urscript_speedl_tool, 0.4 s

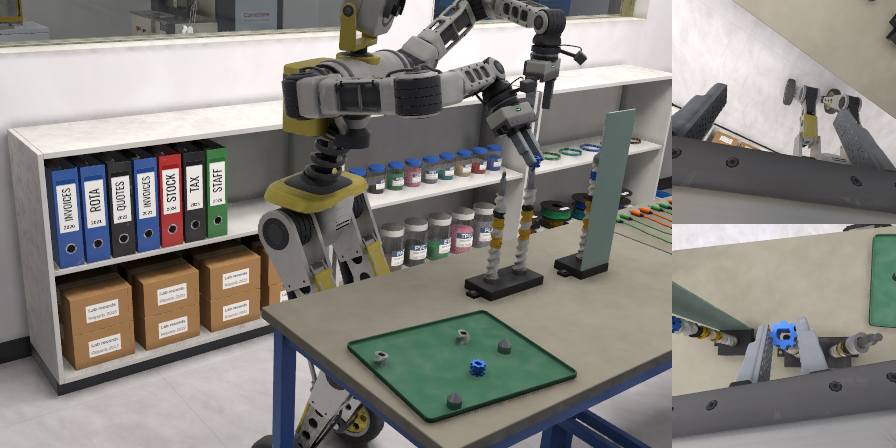R 443 450 1610, 48 75 -46, -69 0 -72, 25. L 522 409 1929, 0 100 0, -56 0 -83, 110. Base. Camera 741, 2 36 93, 100 -4 0

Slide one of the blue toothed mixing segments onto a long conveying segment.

speedl(in_tool([-0.046, -0.001, 0.052, 0.00, 0.00, 0.00]), a=5) # right
rq_move(255) # right
speedl(in_tool([0.000, 0.000, 0.000, 0.00, 0.00, 0.00]), a=5) # left
rq_move(0) # left
set_base([0.000, 0.000, 0.000])
